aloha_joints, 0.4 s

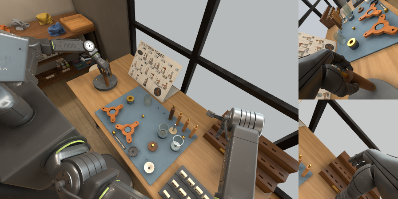R joints 131 80 -119 98 -93 65 -162, 519 -441 335, 0 0 -100, 100 0 0, 81, tips 13 -10 103, 18 89 104, 3 90 105, -11 90 102, -24 88 86. L joints 95 67 -113 84 131 -58 -76, 502 344 148, -1 2 -100, -25 97 2, 26, tips 14 -20 105, 20 -59 105, 6 -60 105, -9 -36 47, -18 -35 43. Torso joints 757. Base. Camera 126 -377 820, 48 39 -78, 65 -76 3
[1.654, 1.177, -1.974, 1.464, 2.283, -1.010, -1.328, 0.33, 0.014, -0.020, 0.105, 0.020, -0.059, 0.105, 0.006, -0.060, 0.105, -0.009, -0.036, 0.047, -0.018, -0.035, 0.043, 2.283, 1.402, -2.075, 1.710, -1.624, 1.135, -2.825, 1.00, 0.013, -0.010, 0.103, 0.018, 0.089, 0.104, 0.003, 0.090, 0.105, -0.011, 0.090, 0.102, -0.024, 0.088, 0.086, 0.757, 0.000, 0.000, 0.000]

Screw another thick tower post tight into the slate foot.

[1.805, 1.347, -2.132, 1.869, 1.440, -0.605, 0.118, 0.34, 0.013, -0.019, 0.104, 0.020, -0.060, 0.105, 0.006, -0.060, 0.106, -0.009, -0.034, 0.050, -0.018, -0.035, 0.044, 2.280, 1.400, -2.076, 1.708, -1.625, 1.131, -2.824, 1.00, 0.013, -0.010, 0.103, 0.018, 0.089, 0.104, 0.003, 0.090, 0.105, -0.011, 0.090, 0.102, -0.024, 0.088, 0.086, 0.758, 0.000, 0.000, 0.000]
